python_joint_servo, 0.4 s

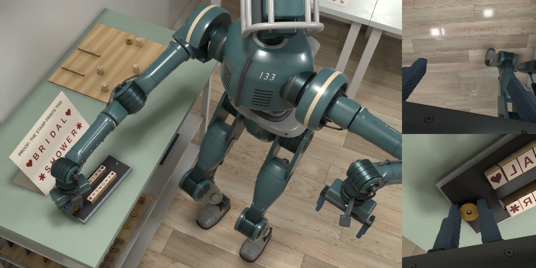R joints 66 12 -44 28 -137 86 112, 633 -250 38, 0 -1 -100, -97 23 -1, 23. L joints -42 84 68 120 100 -115 27, 296 433 302, 0 0 -100, 0 -100 0, 110. Torso joints 380. Base. Camera 1044 499 1456, -50 -35 -79, -63 78 5
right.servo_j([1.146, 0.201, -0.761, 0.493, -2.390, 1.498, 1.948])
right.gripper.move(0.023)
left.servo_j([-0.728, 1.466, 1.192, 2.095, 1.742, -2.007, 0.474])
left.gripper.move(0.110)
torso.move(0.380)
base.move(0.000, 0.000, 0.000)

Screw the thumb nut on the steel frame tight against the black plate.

right.servo_j([1.143, 0.194, -0.725, 0.490, -2.422, 1.496, 2.483])
right.gripper.move(0.034)
